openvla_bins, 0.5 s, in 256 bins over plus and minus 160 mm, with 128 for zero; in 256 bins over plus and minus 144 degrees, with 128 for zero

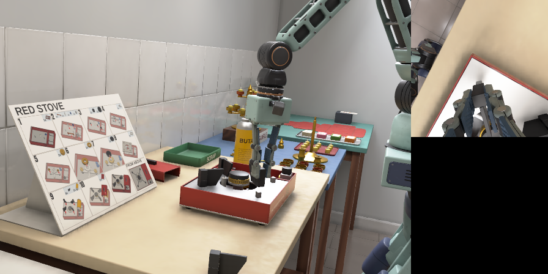R 140 80 1110, -9 98 20, -92 0 -39, 18. Base. Camera 1236, 8 -98 -19

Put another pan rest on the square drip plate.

127 135 131 128 127 128 17 128 128 128
